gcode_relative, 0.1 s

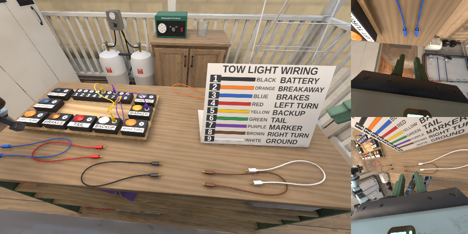R 423 -342 1120, 10 58 -81, 3 -82 -58, 26. L 392 663 977, -4 70 -71, -99 7 12, 26. Base. Head 5 47. Camera 177 7 1346, 68 6 -73, 8 -100 0

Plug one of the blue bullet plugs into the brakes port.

T2 G91 G1 X-4.9 Y4.1 Z-20.0 A0.1 B-1.9 C2.6 S25.6
